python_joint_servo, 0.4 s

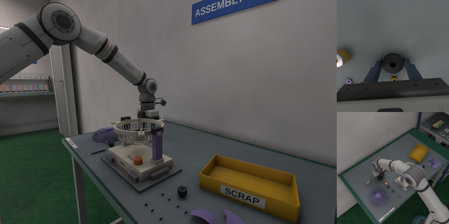R joints 10 44 81 0 55 5, 680 -112 21, 0 0 -100, -26 -97 0, 57. Torso joints 372. Base. Camera 98 -593 275, 83 53 -19, 54 -84 1
arm.servo_j([0.179, 0.766, 1.411, -0.002, 0.967, 0.081])
arm.gripper.move(0.057)
torso.move(0.372)
base.move(0.000, 0.000, 0.000)

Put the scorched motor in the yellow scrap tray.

arm.servo_j([0.201, 0.642, 1.405, -0.001, 1.097, 0.058])
arm.gripper.move(0.020)
